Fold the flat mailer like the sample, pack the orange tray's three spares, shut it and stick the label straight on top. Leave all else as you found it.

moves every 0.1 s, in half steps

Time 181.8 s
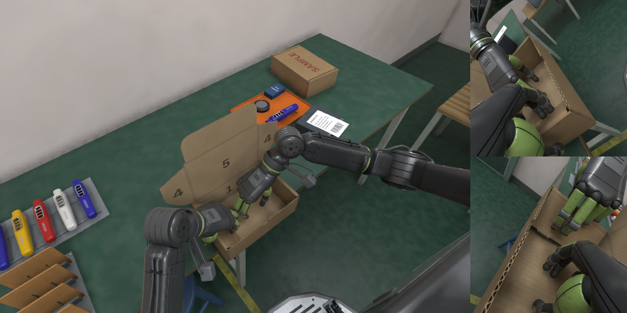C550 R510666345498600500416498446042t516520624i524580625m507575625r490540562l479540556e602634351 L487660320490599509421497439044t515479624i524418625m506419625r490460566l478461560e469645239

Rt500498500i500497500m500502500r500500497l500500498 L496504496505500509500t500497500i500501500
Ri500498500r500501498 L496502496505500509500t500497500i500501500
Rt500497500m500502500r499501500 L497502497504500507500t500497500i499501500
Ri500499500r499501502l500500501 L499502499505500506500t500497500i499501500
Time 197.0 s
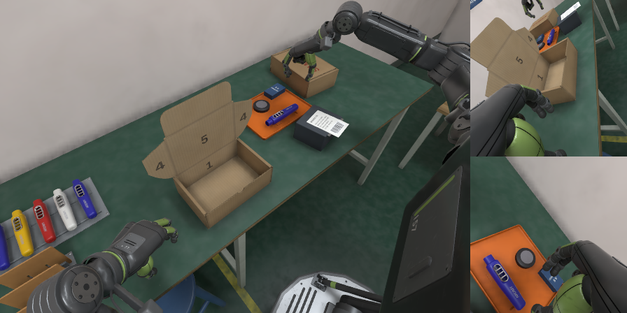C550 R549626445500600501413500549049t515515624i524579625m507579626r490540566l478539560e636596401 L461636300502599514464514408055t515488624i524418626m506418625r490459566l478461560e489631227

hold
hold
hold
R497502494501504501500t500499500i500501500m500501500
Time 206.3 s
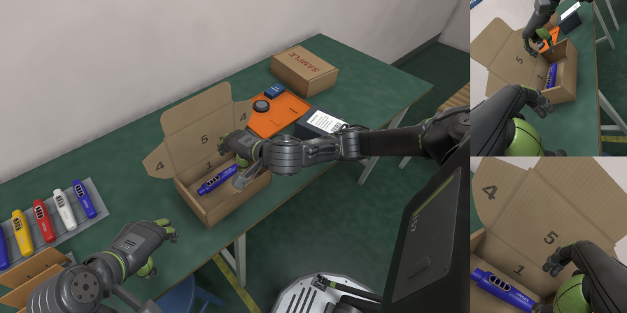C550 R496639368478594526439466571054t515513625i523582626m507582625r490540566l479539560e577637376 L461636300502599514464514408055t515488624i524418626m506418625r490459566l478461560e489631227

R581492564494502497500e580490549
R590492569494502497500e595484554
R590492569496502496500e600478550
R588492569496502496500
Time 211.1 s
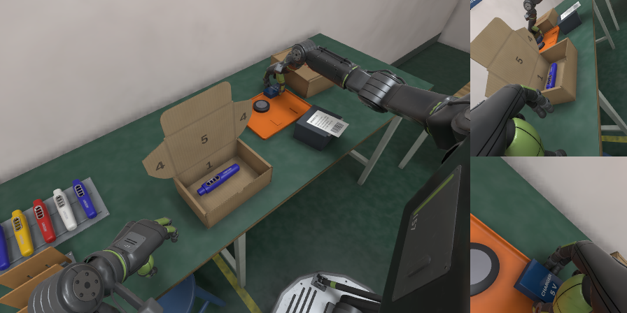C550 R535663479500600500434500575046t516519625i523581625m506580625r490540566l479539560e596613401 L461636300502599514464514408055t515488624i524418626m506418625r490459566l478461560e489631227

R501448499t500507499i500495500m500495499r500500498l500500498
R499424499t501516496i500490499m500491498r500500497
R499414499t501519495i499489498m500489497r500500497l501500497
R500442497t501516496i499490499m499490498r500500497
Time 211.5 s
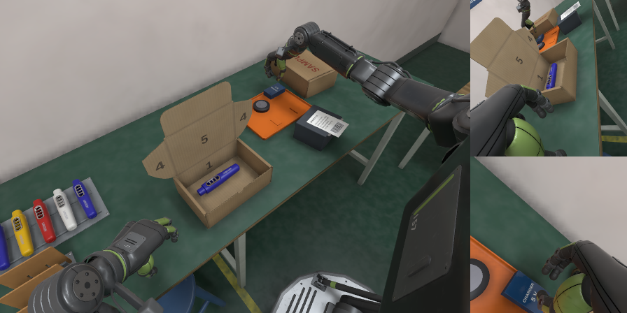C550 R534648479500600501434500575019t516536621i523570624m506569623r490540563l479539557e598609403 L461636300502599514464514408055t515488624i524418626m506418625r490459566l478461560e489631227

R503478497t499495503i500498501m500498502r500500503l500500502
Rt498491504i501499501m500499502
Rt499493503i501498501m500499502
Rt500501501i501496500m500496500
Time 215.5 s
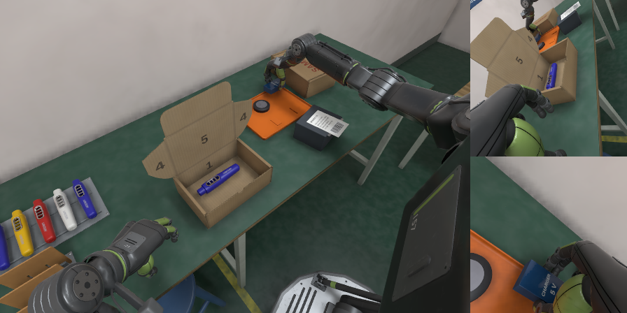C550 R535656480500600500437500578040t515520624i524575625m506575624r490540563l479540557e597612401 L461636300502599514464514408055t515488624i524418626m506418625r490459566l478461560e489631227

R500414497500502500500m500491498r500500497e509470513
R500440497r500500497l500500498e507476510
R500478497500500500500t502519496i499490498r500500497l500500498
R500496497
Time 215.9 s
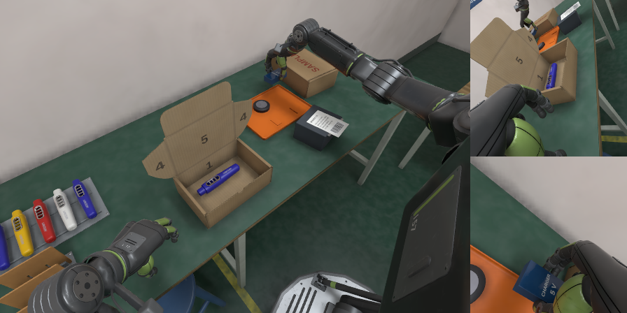C550 R535647479500600500438500578039t515520624i523574625m507575624r490540560l479540554e598608403 L461636300502599514464514408055t515488624i524418626m506418625r490459566l478461560e489631227

Rm499492498r500501497l500501498
R500492492
R503472459
R505456422501496501500r499501499l500501498
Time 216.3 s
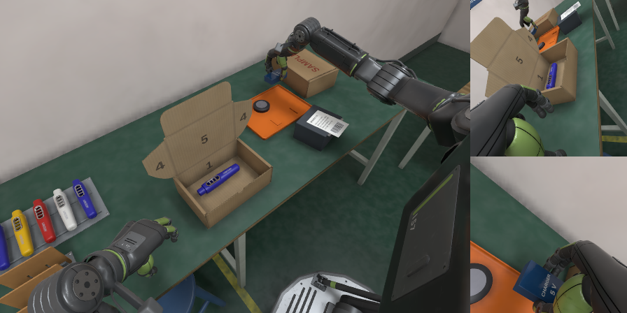C550 R535644474500600501438500578039t515520624i523574625m506575624r490541557l479541552e602609403 L461636301502599514464514408055t515488624i524418626m506418625r490459566l478461560e489631227

R507460401500480500500
R505474393497464500500
R501486388497456500500r500502499
R501492388499454501500
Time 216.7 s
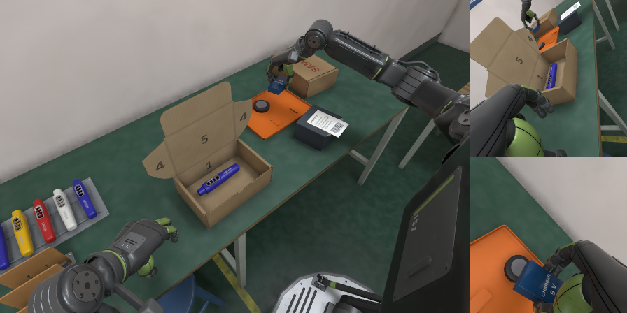C550 R535639451500600501419500559039t515520624i523574625m506575624r490543556l478542551e618610402 L461636300502599514464514408055t515488624i524418626m506418625r490459566l478461560e489631227

R502492387499454501500
R502492387497454500500
R501492385497454500500
R499492387499454501500
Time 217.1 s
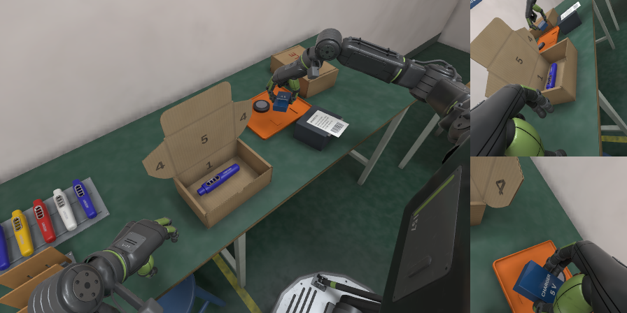C550 R535638430500600501406500533039t515520624i523574625m506575624r490543556l478542550e629607400 L461636300502599514464514408055t515488624i524418626m506418625r490459566l478461560e489631227

R499492387499452501500
R498494388497454500500
R486494393497456500500
R471494400499458501500
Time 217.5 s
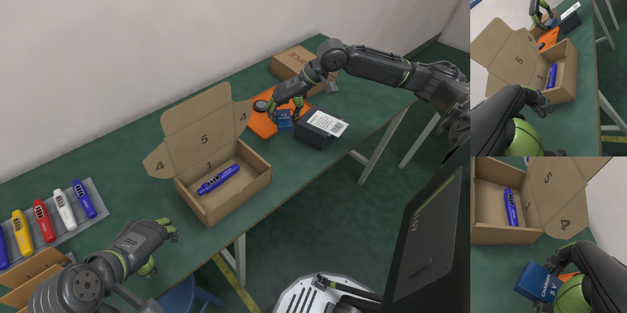C550 R533638403500600501400500495039t515520624i523574625m506575624r490543556l478542550e631607400 L461636300502599514464514408055t515488624i524418626m506418625r490459566l478461560e489631227

R448496407499462501500
R430498415500466500500
R423498419500468500500
R421500420499470501500
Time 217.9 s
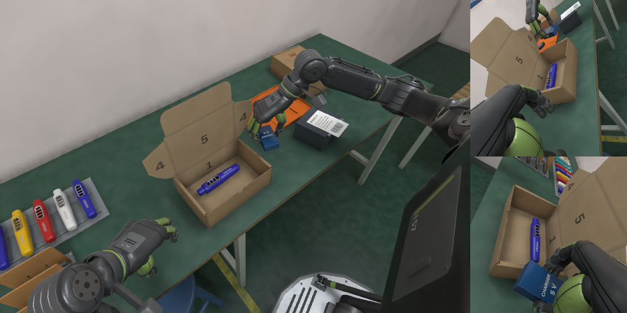C550 R518638385500600501405500470039t515520624i523574625m506575624r490543556l478542550e613617399 L461636300502599514464514408055t515488624i524418626m506418625r490459566l478461560e489631227

R423500422499470501500
R424498420500468500500
R423498422500468500500
R423500422499468501500
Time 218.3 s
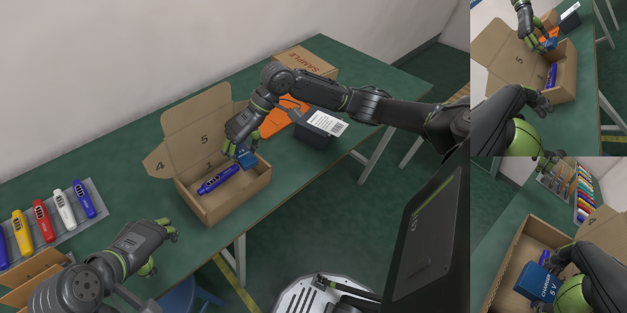C550 R501638368500600500415500448039t515520624i523574625m506575624r490543556l478542550e590621395 L461636300502599514464514408055t515488624i524418626m506418625r490459566l478461560e489631227

R427508426499470501500
R435520432501472501500
R449544447501482501500
R464568460
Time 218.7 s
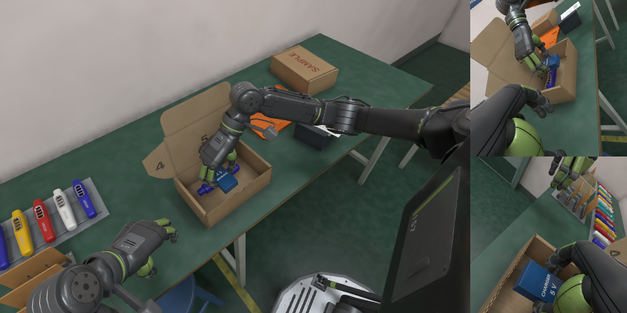C550 R488644356500600501424501435039t515520624i523574625m506575624r490543556l478542550e573623387 L461636300502599514464514408055t515488624i524418626m506418625r490459566l478461560e489631227

R481578474
R495578483
R503566489
R506552492
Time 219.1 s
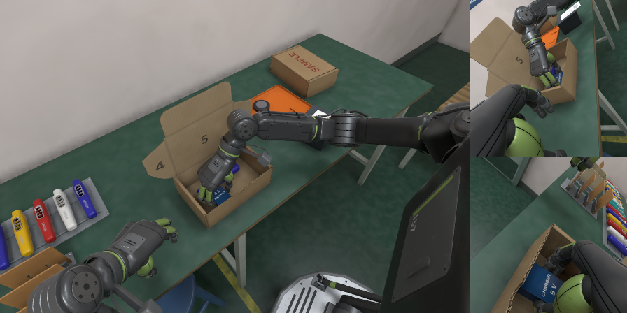C550 R485662351500600500424500435039t515520624i523574625m506575624r490543556l478542550e573630382 L461636300502599514464514408055t515488624i524418626m506418625r490459566l478461560e489631227

R506528495
R504508499
hold
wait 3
R503498503
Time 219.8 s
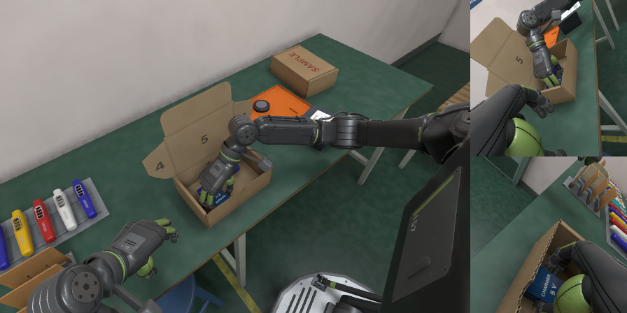C550 R486664351500600500424500435039t515520624i523574625m506575624r490543556l478542550e575631381 L461636300502599514464514408055t515488624i524418626m506418625r490459566l478461560e489631227

R503500503
hold
hold
R497500508
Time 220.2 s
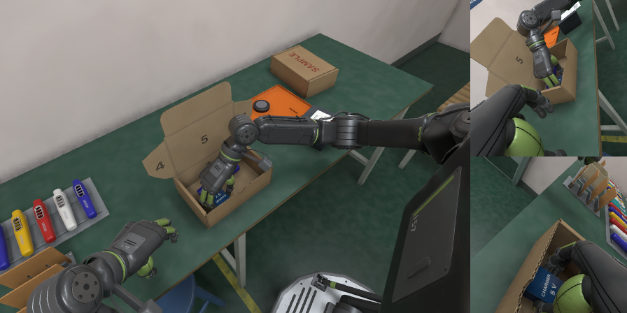C550 R486664352500600500424500435039t515520624i523574625m506575624r490543556l478542550e575631381 L461636300502599514464514408055t515488624i524418626m506418625r490459566l478461560e489631227

R492500512
R495500510
hold
R501500501
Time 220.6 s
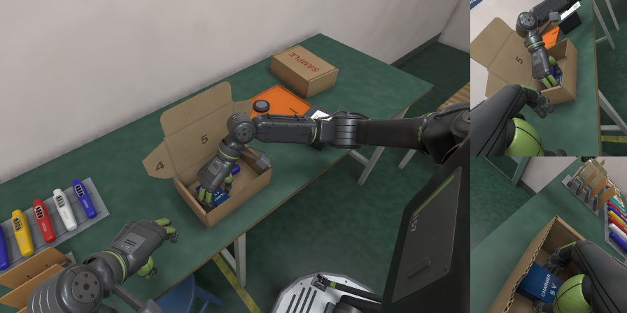C550 R484664353500600500424500435039t515520624i523574625m506575624r490543556l478542550e574631381 L461636300502599514464514408055t515488624i524418626m506418625r490459566l478461560e489631227

hold
Rt501514497i500493499m500494498
Rt500505500i500498500m500498500
R501496501t500499500i500501500m500501500
R501484501t500497500i500503500m500503500
R501468501t500496500i500505500m500505500
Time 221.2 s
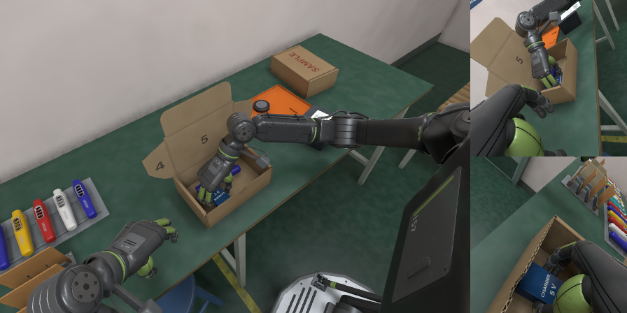C550 R484664353500600500424500435043t515518624i524575625m506576625r490543556l478542550e574630382 L461636300502599514464514408055t515488624i524418626m506418625r490459566l478461560e489631227

R506440500t500492500i500508500m500508500r500498504l500498504
R511416503t500494500i500506500m500505501l500499503
R521400511i500503500r500498507l501498506
R526404514r500500504l501499503
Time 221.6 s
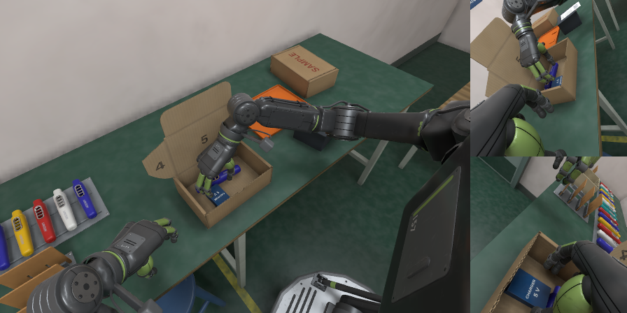C550 R487647354499600501424500435057t515511624i524583625m506583625r490541560l478540554e573625385 L461636300502599514464514408055t515488624i524418626m506418625r490459566l478461560e489631227

R519438509r500500504l500500502
Rr500500502l500500502
R501498499r500500502
Rr500500502
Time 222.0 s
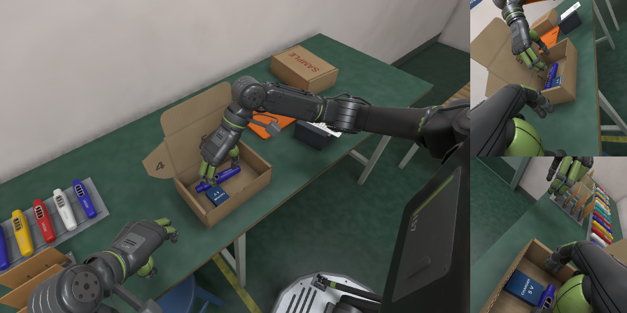C550 R489640356500600500424500435057t515511624i524583625m506583625r490541564l478540558e573622388 L461636300502599514464514408055t515488624i524418626m506418625r490459566l478461560e489631227

R501498499l500500502
Rr500499501
R519496515500506500500t500488500i500511500m500512500
R549494545500518500500t500481500i500516501m500520500
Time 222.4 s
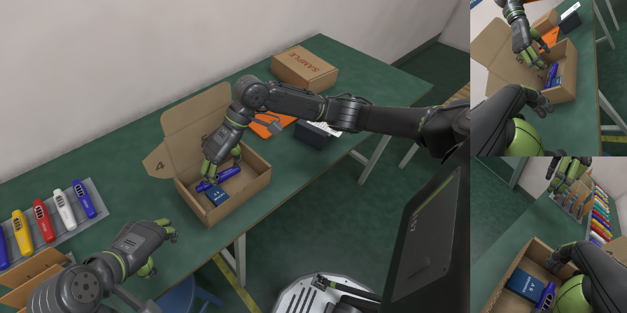C550 R492639358500600500422500437069t515505625i524589626m506589626r490540566l478539559e574622388 L461636300502599514464514408055t515488624i524418626m506418625r490459566l478461560e489631227

R572494567500526500500
R579494574500528500500i500508500
R577494573500528500500i500504499
R576494571500528500500
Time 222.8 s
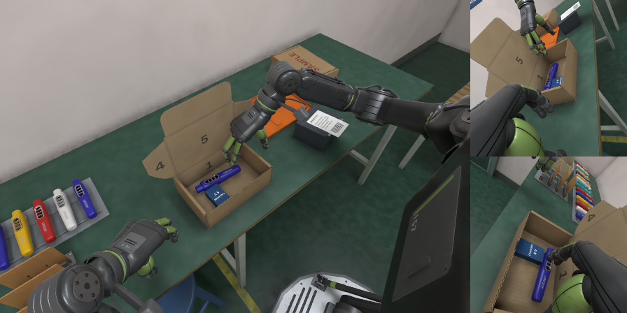C550 R506639372499600500412500453095t515492624i524601626m506602625r490540566l478540559e594622396 L461636300502599514464514408055t515488624i524418626m506418625r490459566l478461560e489631227

R576494571500528500500
R578494570500528500500
R573494571500528500500
R567494574500528500500
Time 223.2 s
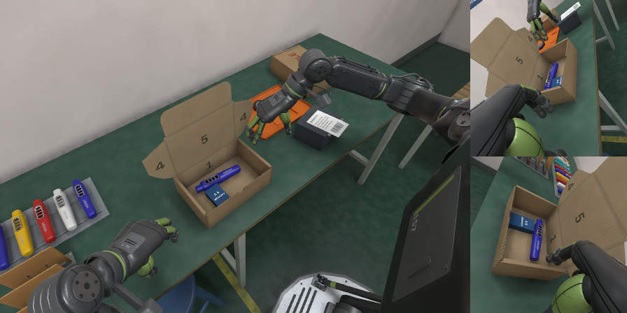C550 R524637389499600500403499476094t515492624i524598627m506603625r490540566l478540559e616616399 L461636300502599514464514408055t515488624i524418626m506418625r490459566l478461560e489631227

R556498582501528499500
R541500590500528497500
R528502593499528499500
R521504597500530500500
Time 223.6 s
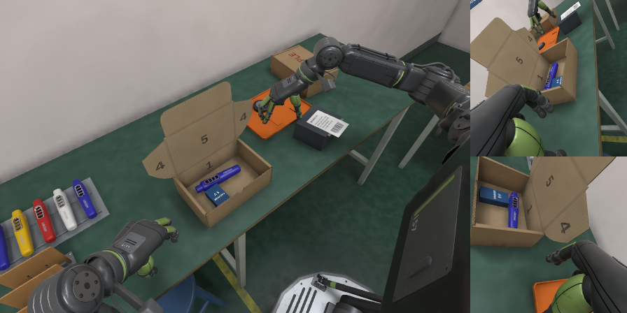C550 R533638410500600499400500497094t515492624i524598627m506603625r490540566l478540559e628609400 L461636300502599514464514408055t515488624i524418626m506418625r490459566l478461560e489631227

R511508598503528500500
R497512595501526499500
R482514593501526499500
R469518588503526500500
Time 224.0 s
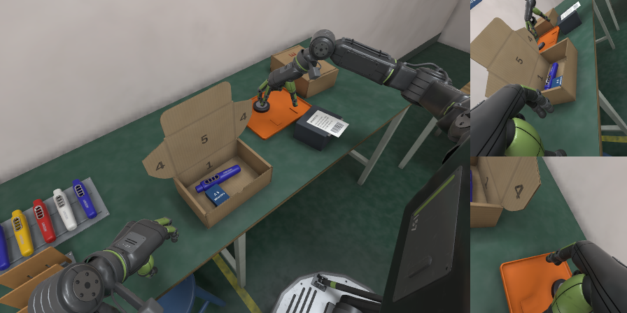C550 R531641431500600500402500518094t515492624i524598627m506603625r490540566l478540559e624610401 L461636300502599514464514408055t515488624i524418626m506418625r490459566l478461560e489631227

R461520587503524500500
R459522586501524499500
R459522586501524499500
R459520589503524500500
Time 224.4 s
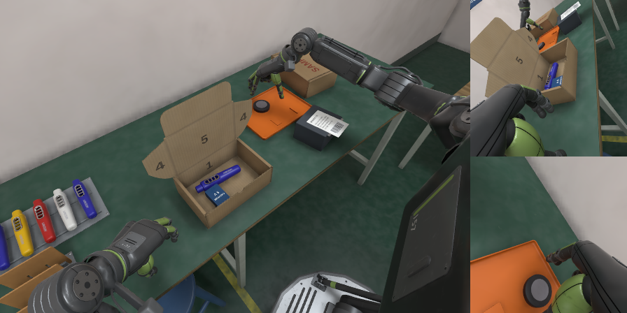C550 R524646449500600499406500533094t515492624i524598627m506603625r490540566l478540559e608613401 L461636301502599514464514408055t515488624i524418626m506418625r490459566l478461560e489631227

R467514568503518500500
R483504529
hold
R499496496503500500500
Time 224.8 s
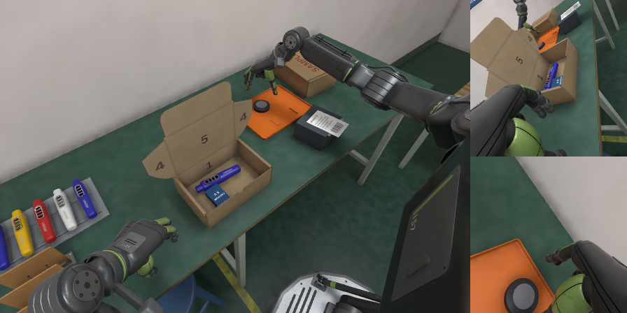C550 R519648458500600500409500541094t515492624i524598627m506603625r490540566l478540559e598612401 L461636300502599514464514408055t515488624i524418626m506418625r490459566l478461560e489631227

hold
hold
hold
hold
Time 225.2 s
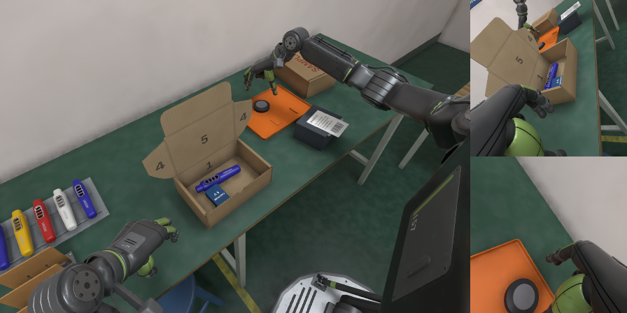C550 R519648458500600500409500541094t515492624i524598627m506603625r490540566l478540559e598612401 L461636300502599514464514408055t515488624i524418626m506418625r490459566l478461560e489631227

R500496494
hold
hold
hold
R504532499t500505500i500501499m500495500
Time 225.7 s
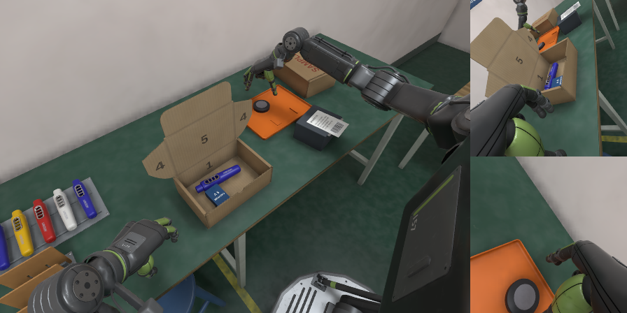C550 R519648458500600500409500541094t515492624i524598627m506603625r490540566l478540559e598612401 L461636300502599514464514408055t515488624i524418626m506418625r490459566l478461560e489631227

R506568500i500501499
R504578499t500505500i500502499m500495500
R504562499t500504500m500495500
R503542497t500505500i500504498m500495500
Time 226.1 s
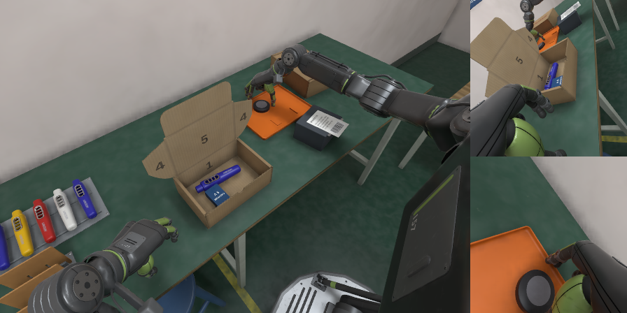C550 R520663458500600500409500541083t515498624i523595627m506596625r490540566l478540559e598617399 L461636300502599514464514408055t515488624i524418626m506418625r490459566l478461560e489631227

R503524497t500505500i500507498m500495500
R503518497t500505500i500509498m500495501
R501508499t500505500i501508498m500495500
Rt500505500m500495500
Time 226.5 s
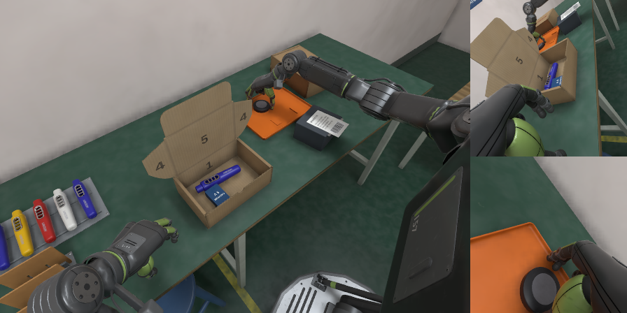C550 R520665458499600501409498541076t515504624i523601626m507590625r490540566l478540559e598618398 L461636300502599514464514408055t515488624i524418626m506418625r490459566l478461560e489631227

Rt500505500m500495500
Rt500504500m499495501
Rt500504500
Rt500504500
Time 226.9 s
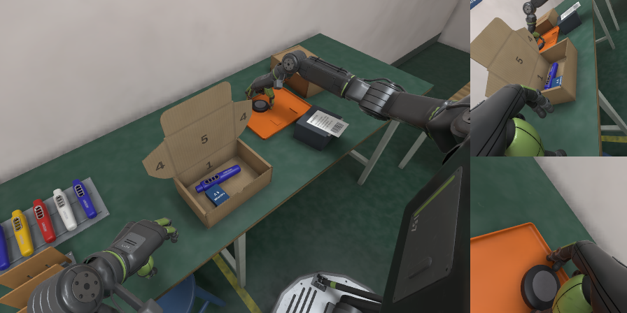C550 R519665458499600501409498541072t515508624i524600626m507589625r490540566l478540559e598618398 L461636300502599514464514408055t515488624i524418626m506418625r490459566l478461560e489631227

Rt500504500m500495500
R504502499t500504500m500499500
R504496499t500504500
R504476499
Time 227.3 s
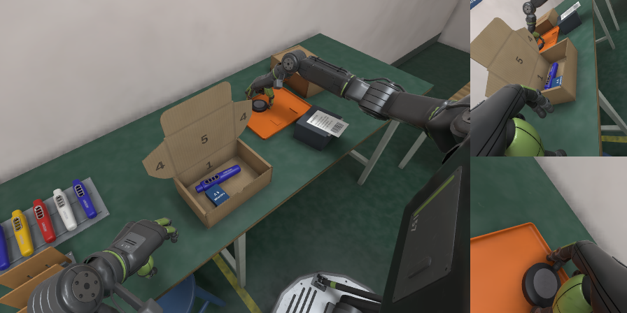C550 R520665458499600501409499541067t515512624i524601626m507589625r490540566l478540559e598618398 L461636300502599514464514408055t515488624i524418626m506418625r490459566l478461560e489631227

R501450499t500503500m500499500
R500420500
R501412499t500503500m500501500
R500440497
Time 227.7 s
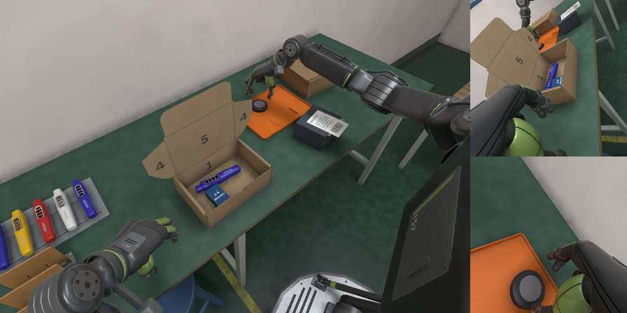C550 R520651458500600500409500541065t515515624i524603625m507588625r490540566l478540559e599614401 L461636300502599514464514408055t515488624i524418626m506418625r490459566l478461560e489631227

Rt500502500
Rt500498500m500499500
Rt500506499i499496501m500495500r500500499l501500499
Rt500502500i500496500r500500501l501500500
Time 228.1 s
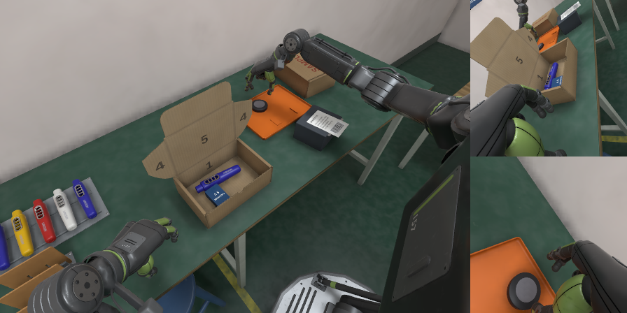C550 R520649458500600500409500541063t515516624i524602625m506587625r490540566l478540559e599613401 L461636300502599514464514408055t515488624i524418626m506418625r490459566l478461560e489631227

Rm500495500
R503494497t500478500i500497499m500512500r500500501
R501490499t500475500i500504499m500519500
R500488497t500477499i500504500m500517500
